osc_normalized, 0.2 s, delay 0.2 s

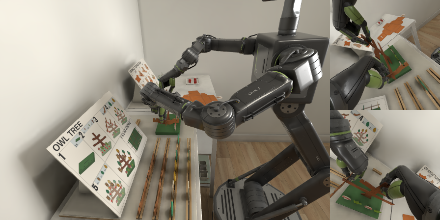R 526 -10 196, 8 2 -100, 100 4 9, 0, tips 15 39 124, 24 51 125, 6 52 125, -10 43 56, -22 42 51. L 532 104 109, 0 -6 -100, -5 100 -6, 0, tips 14 -40 124, 24 -52 125, 6 -52 125, -10 -43 56, -22 -42 51. Base. Camera 339 877 554, 20 -87 -44, -98 -19 -7

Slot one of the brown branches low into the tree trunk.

[0.000, 0.000, 0.000, 0.000, 0.000, 0.000, 1.00, 0.000, 0.000, 0.000, 0.000, 0.000, 0.000, 0.000, 0.000, 0.000, 0.000, 0.000, 0.000, 0.000, 0.000, 0.000, 0.004, 0.002, 0.001, -0.004, 0.050, 0.001, 1.00, 0.000, 0.000, 0.000, 0.000, 0.000, 0.000, 0.000, 0.000, 0.000, 0.000, 0.000, 0.000, 0.000, 0.000, 0.000, 0.000, 0.000, 0.000]
